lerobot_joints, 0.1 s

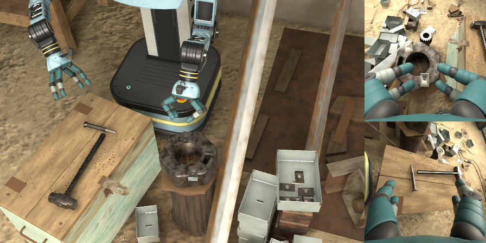R joints -9 50 -10 129 60 -58 34, 423 -164 524, 43 55 -72, 90 -15 42, 112, tips 19 -66 131, 19 66 131, -19 66 131, -19 -66 131. L joints -10 -7 7 133 0 -82 80, 465 256 530, 66 0 -75, 0 -100 0, 37, tips 19 26 111, 19 -27 111, -19 -27 111, -19 27 111. Torso joints 342. Camera 1283 630 1647, -57 -26 -78, -32 94 -8
{"right_j1.pos": -9.0, "right_j2.pos": 49.9, "right_j3.pos": -10.1, "right_j4.pos": 129.3, "right_j5.pos": 60.1, "right_j6.pos": -58.5, "right_j7.pos": 33.6, "right_grip.pos": 100, "right_thumb_x.pos": 18.6, "right_thumb_y.pos": -65.9, "right_thumb_z.pos": 131.1, "right_index_x.pos": 18.6, "right_index_y.pos": 65.7, "right_index_z.pos": 131.2, "right_middle_x.pos": -18.6, "right_middle_y.pos": 65.8, "right_middle_z.pos": 131.2, "right_ring_x.pos": -18.6, "right_ring_y.pos": -65.8, "right_ring_z.pos": 131.2, "left_j1.pos": -9.7, "left_j2.pos": -7.2, "left_j3.pos": 6.5, "left_j4.pos": 133.2, "left_j5.pos": 0.5, "left_j6.pos": -82.0, "left_j7.pos": 80.1, "left_grip.pos": 33, "left_thumb_x.pos": 18.6, "left_thumb_y.pos": 26.5, "left_thumb_z.pos": 110.8, "left_index_x.pos": 18.6, "left_index_y.pos": -26.7, "left_index_z.pos": 111.2, "left_middle_x.pos": -18.6, "left_middle_y.pos": -26.7, "left_middle_z.pos": 111.2, "left_ring_x.pos": -18.6, "left_ring_y.pos": 26.7, "left_ring_z.pos": 111.2, "t1.pos": 341.8}

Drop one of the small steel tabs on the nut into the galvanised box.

{"right_j1.pos": -9.0, "right_j2.pos": 49.9, "right_j3.pos": -10.1, "right_j4.pos": 129.3, "right_j5.pos": 60.0, "right_j6.pos": -58.6, "right_j7.pos": 33.7, "right_grip.pos": 100, "right_thumb_x.pos": 18.6, "right_thumb_y.pos": -65.8, "right_thumb_z.pos": 131.2, "right_index_x.pos": 18.6, "right_index_y.pos": 65.7, "right_index_z.pos": 131.2, "right_middle_x.pos": -18.6, "right_middle_y.pos": 65.7, "right_middle_z.pos": 131.2, "right_ring_x.pos": -18.6, "right_ring_y.pos": -65.7, "right_ring_z.pos": 131.2, "left_j1.pos": -9.7, "left_j2.pos": -7.2, "left_j3.pos": 6.6, "left_j4.pos": 133.3, "left_j5.pos": 0.5, "left_j6.pos": -82.0, "left_j7.pos": 80.1, "left_grip.pos": 33, "left_thumb_x.pos": 18.6, "left_thumb_y.pos": 26.6, "left_thumb_z.pos": 110.9, "left_index_x.pos": 18.6, "left_index_y.pos": -27.2, "left_index_z.pos": 111.3, "left_middle_x.pos": -18.6, "left_middle_y.pos": -27.2, "left_middle_z.pos": 111.3, "left_ring_x.pos": -18.6, "left_ring_y.pos": 27.2, "left_ring_z.pos": 111.3, "t1.pos": 316.9}
